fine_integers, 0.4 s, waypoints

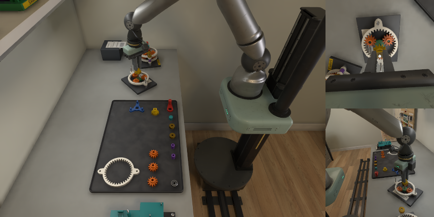R 565 -92 100, 0 0 -100, 75 66 0, 13. Base. Camera 441 762 662, 0 -71 -71, -100 0 1
56512,-9169,10014,12889,28597,-27,1330,0,0,0

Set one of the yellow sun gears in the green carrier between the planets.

56463,-9166,6834,12890,28596,-16,0,-1,-8,0
